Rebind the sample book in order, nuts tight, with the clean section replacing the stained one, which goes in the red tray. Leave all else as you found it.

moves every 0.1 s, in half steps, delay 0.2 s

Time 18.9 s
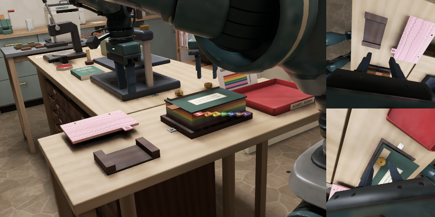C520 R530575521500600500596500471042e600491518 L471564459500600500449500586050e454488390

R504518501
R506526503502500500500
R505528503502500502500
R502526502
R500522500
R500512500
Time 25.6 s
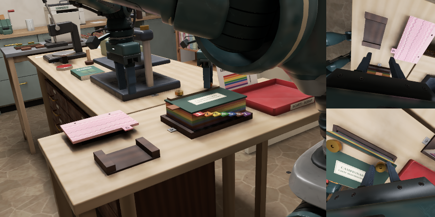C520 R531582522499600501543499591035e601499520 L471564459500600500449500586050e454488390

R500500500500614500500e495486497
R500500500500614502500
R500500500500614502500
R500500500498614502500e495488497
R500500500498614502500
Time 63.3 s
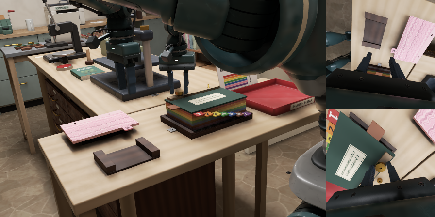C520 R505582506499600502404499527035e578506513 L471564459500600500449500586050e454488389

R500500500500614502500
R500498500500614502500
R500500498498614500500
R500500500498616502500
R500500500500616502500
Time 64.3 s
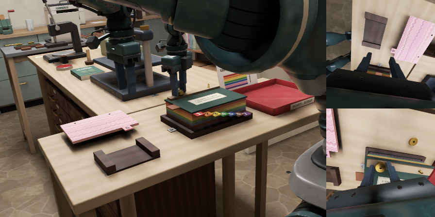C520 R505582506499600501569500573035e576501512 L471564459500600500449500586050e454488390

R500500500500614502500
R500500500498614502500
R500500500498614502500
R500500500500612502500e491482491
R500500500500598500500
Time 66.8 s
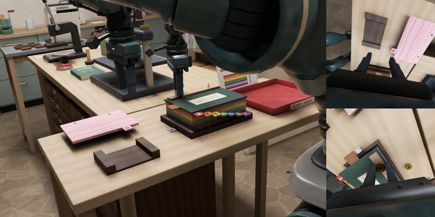C520 R505582506499600501474499596027e577504512 L471564459500600500449500586050e454488389

R500498500502382500500
R500498500502384500500
R500498500502384500500
R500498500502382498500
R500498500502384498500e496500499
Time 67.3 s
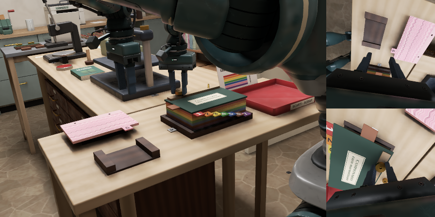C520 R505582506499600500403499526027e578506513 L471564459500600500449500586050e454488389

R500498500502384498500
R500498500502384498500
R500498500502384498500
R500498500502386498500
R500498500502402498500
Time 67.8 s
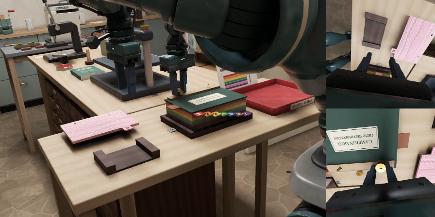C520 R506582506499600501429500430027e578507513 L471564459500600500449500586050e454488390

R500498500502424498500
R500498500502456498500
hold
R500500500502498500500
hold
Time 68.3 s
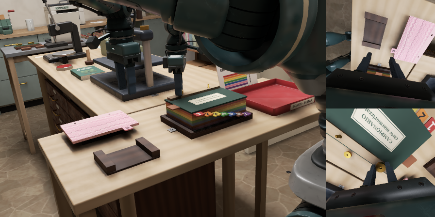C520 R506582506499600500487500401027e579509513 L471564459500600500449500586050e454488390

hold
R500500500502504500510
R500500500502512500508
R500500500502532500500
R500500500500556500500e498492498
R500500500500584502500
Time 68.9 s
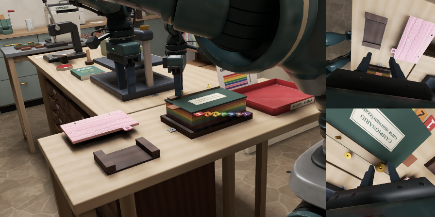C520 R506582506499600501481501402035e578509513 L471564459500600500449500586050e454488390

R498498500500604502500
R500500500500612502500
R500500500498616502500e498488498
R500500500498614502500
R500500500498616502500
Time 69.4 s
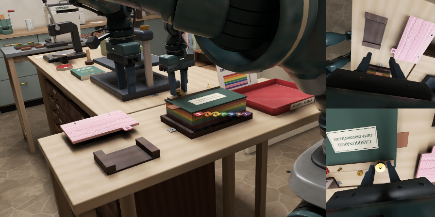C520 R505582506499600502415500448035e578507513 L471564459500600500449500586050e454488390

R500500500500614502500
R500500502500614502500
R500500500498616502500
R500500500498616502500
R500500500498614500500e495490497
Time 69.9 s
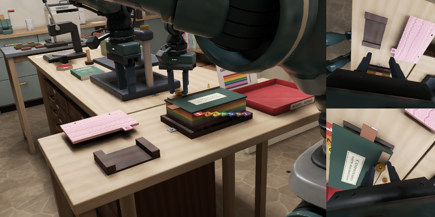C520 R505582507499600502411498546035e577505513 L471564459500600500449500586050e454488390

R500500500498614500500
R500500500500614502500
R500498500500614502500
R502500500500614502500
R500500500500616502500e497486496
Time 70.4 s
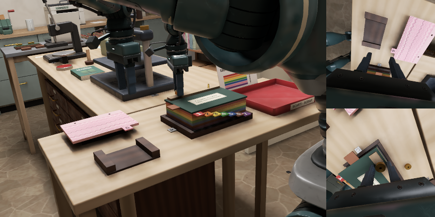C520 R505582507499600501493499600035e577503512 L471564459500600500449500586050e454488390

R500500500500614502500
R500500500498616502500
R500500500498614502500
R500500500498614500500e493484493
R500500500500614500500
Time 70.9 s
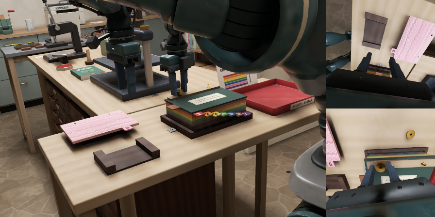C520 R505582506499600501582500557035e576501511 L471564459500600500449500586050e454488390

R500500500500616502500
R500500500500614502500
R500500500498612502500
R500500500498596502500
R500500500500576500481
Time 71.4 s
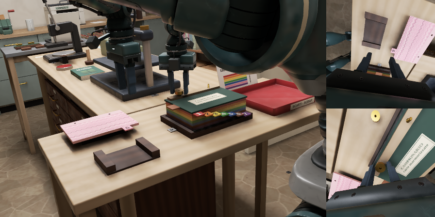C520 R505582507499600502591502459035e575497510 L471564459500600500449500586050e454488390

R500500500500546500500
hold
R500500500500480500500
R500500500500446498500
R500500500500414498500
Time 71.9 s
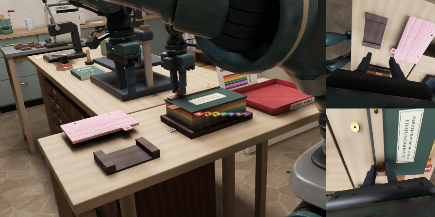C520 R505582506499600501564502423027e574495509 L471564459500600500449500586050e454488390

R500500500500394498500
R500500500500386498500
R500500500500386498500
R500500500502384498500e505508503
R500500500502384498500
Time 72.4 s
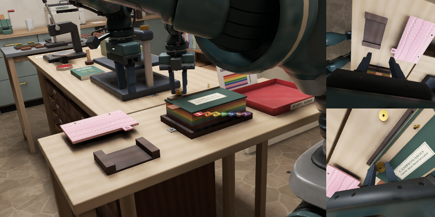C520 R505582506499600501600501496027e575498510 L471564459500600500449500586050e454488390

R500500500502384498500
R500500500500384498500
R500500500502382498500
R500500500502382498500
R500500500502384498500e500502500
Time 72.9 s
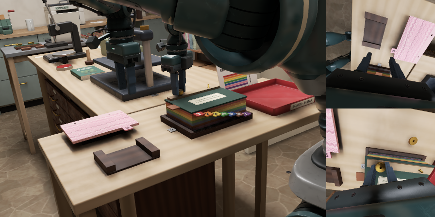C520 R505582506498600501554500584027e577502512 L471564459500600500449500586050e454488390

R500500500502384498500
R500500500502384498500
R500500500504384497500
R500500500504382497500
R500500500502382498500
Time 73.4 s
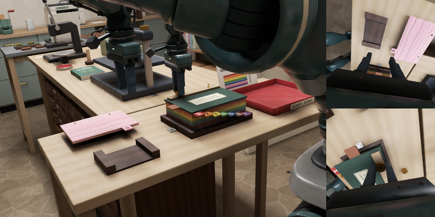C520 R505582506499600500454499589027e577504512 L471564459500600500449500586050e454488390

R500500500500384500500
R500500500500384500500
R500500500502384498500
R500500500502384498500e496500499
R500500500502384498500
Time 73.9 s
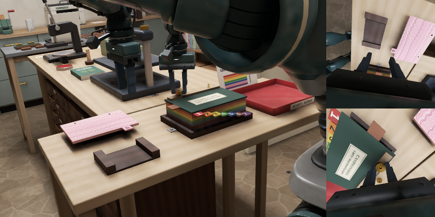C520 R505582506499600501400499505027e578506513 L471564459500600500449500586050e454488390

R500500500500384498500
R500500500502384498500
R500500500502388498500
R500500500502402498500
R500500500502422498500
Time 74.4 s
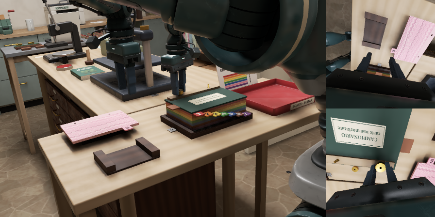C520 R505582506498600501444500417027e579508513 L471564459500600500449500586050e454488390

R500500500502456498500
hold
hold
hold
R500500500502504500510
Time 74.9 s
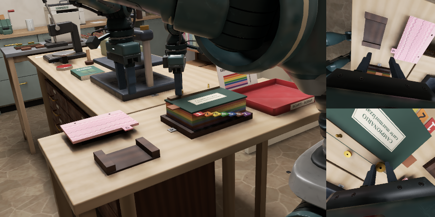C520 R505582506499600501487500401026e579509513 L471564459500600500449500586050e454488390

R500500500502512500509
R500500500502534500500
R500500500500558500500
R500500500500584500500e494490497
R500500500500602502500
R498498500500612502500
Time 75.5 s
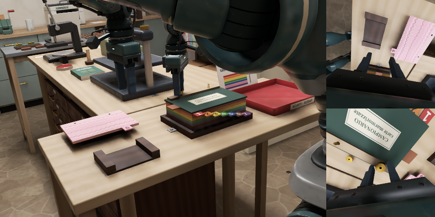C520 R505582506499600501465501406035e578508513 L471564459500600500449500586050e454488390

R500500500498614502500
R500500500498614502500
R502500500498616502500e502490500
R502500500500616502500
R500500500500614502500
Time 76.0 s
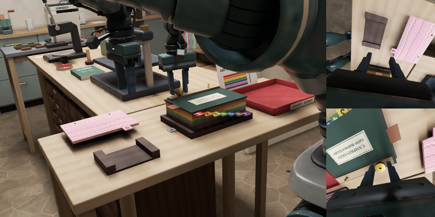C520 R505582506499600501403499476035e578507513 L471564459500600500449500586050e454488390

R498500500498614502500
R500500500498614502500
R500500500498616502500e494488497
R500500500498614502500
R500500502500614502500
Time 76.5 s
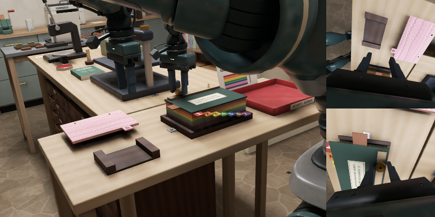C520 R505582506499600501430498571035e578505513 L471564459500600500449500586050e454488389

R500500500500614500500
R500500500498616500500
R500500500498616502500
R500500500500614502500
R500500500500614502500e495482495
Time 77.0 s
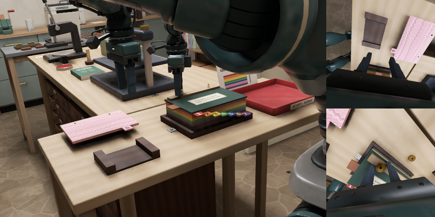C520 R505582506499600501524499597035e577502512 L471564459500600500449500586050e454488390

R500500500500616502500
R500500500500614502500
R500500498498614502500
R500500500498614502500
R500500500498614500500
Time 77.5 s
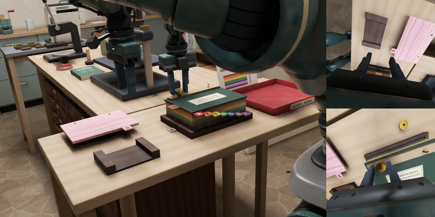C520 R505582506499600502596501529035e576499511 L471564459500600500449500586050e454488390

R500500500498612500500
R500500500500598500500
R502500500500576502481e493484493
R500500500500546500500
R500500500
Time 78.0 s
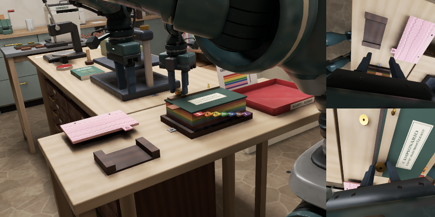C520 R505582506499600501577501437035e574497510 L471564459500600500449500586050e454488390

R500498500500480500500
R500498500500446500500
R500498500500414500500
R500498500500394498500
R500498500502386498500
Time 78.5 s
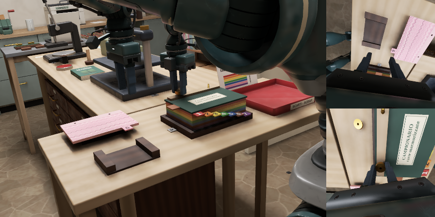C520 R505582507499600501575501434026e574496509 L471564460500600500449500586050e454488389

R500498500502384498500
R500498500502384498500
R500500500502384498500
R500498500502384498500
R500498500502384498500e502504502
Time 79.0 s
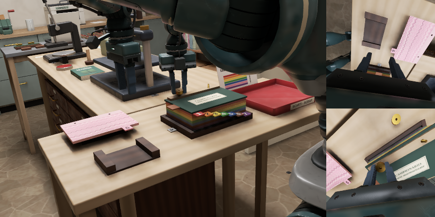C520 R505582507499600501596501527025e576500511 L471564459500600500449500586050e454488389

R500498500502384498500
R500498500502384498500
R500500500502384498500
R500500500502384498500
R500500500504382497500
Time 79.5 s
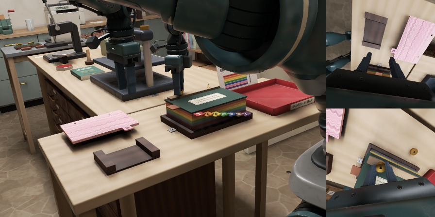C520 R505582506498600501525500597025e577502512 L471564459500600500449500586050e454488390

R500498500504382497500
R500498500502384498500
R500498500502384498500e502498500
R500498500502384498500
R500498500502384498500
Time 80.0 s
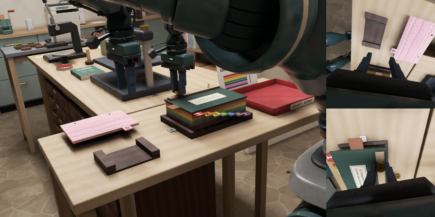C520 R505582506499600501429499571025e578505513 L471564459500600500449500586050e454488390

R500498500502384498500
R500498500502384498500
R500498500502384498500
R500498500502382498500
R500498500502382498500
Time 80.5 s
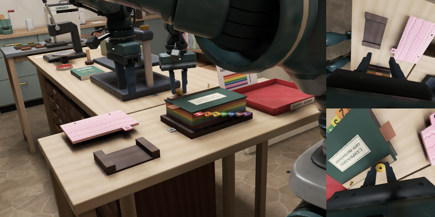C520 R505582506499600501403499475025e578507513 L471564459500600500449500586050e454488390

R500498500502386498500
R500498500502402498500e498496498
R500498500502424498500
R500498500504456497500
hold
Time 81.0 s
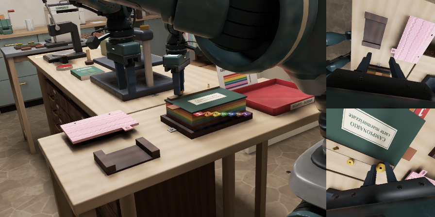C520 R506582506498600500468500405025e579508513 L471564460500600500449500586050e454488390

hold
R500500500502500500500
hold
R500500500502500500510
R500500500502504500500
R500500500502512500500
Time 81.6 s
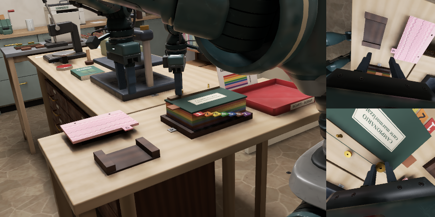C520 R506582506499600501487501401025e578508513 L471564459500600500449500586050e454488389

R500500500500532500500
R500500500500558500500
R500500500500586502500
R500500500500604502500
R500500500498612502500
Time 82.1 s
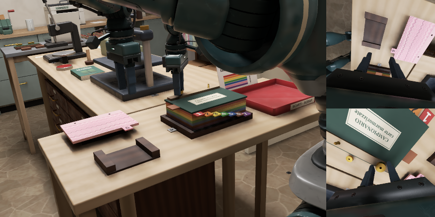C520 R506582506499600501465501406035e578508513 L471564459500600500449500586050e454488389

R500500500498614502500e498488498
R500500500498614502500
R500500500500614502500
R500500500500616502500
R500500500498614502500
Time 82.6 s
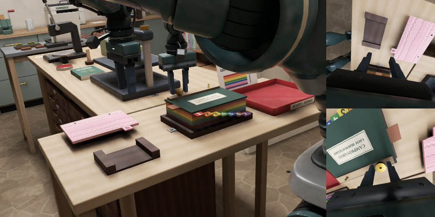C520 R505582506499600501403499476035e578506513 L471564459500600500449500586050e454488390

R500500500498614502500
R500500502498616502500
R500500500500616502500e495486497
R500500500500614500500
R500500498498614500500
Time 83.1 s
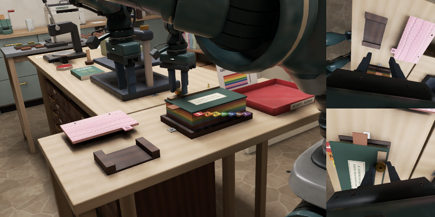C520 R505582506499600501430498571035e578505513 L471564459500600500449500586050e454488390

R500498500498614502500
R500500500500616502500
R500500500500614502500
R500500500500614502500e497486496
R500500500498616502500
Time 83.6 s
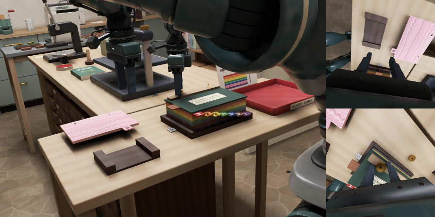C520 R505582506499600501524499597035e577503512 L471564459500600500449500586050e454488390

R500500500498616502500
R500500500500614500500
R500500500500614500500e493484493
R500500500500614502500
R500500502500614502500
